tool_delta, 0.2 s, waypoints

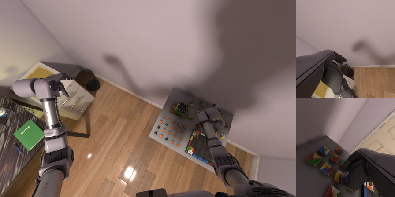R 518 905 139, 0 100 0, 88 0 -47, 23, tips 15 28 124, 22 66 125, 5 66 125, -11 40 66, -27 38 59. L -481 608 313, 0 100 0, 14 0 -99, 96, tips 15 12 123, 26 -105 124, 5 -106 125, -16 -106 122, -40 -102 103. Base. Camera 946, 0 93 36, 100 0 0

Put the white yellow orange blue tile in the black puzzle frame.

R499499511500500500491t500505500i500497500m500495500r500500499l500500500 L500500500
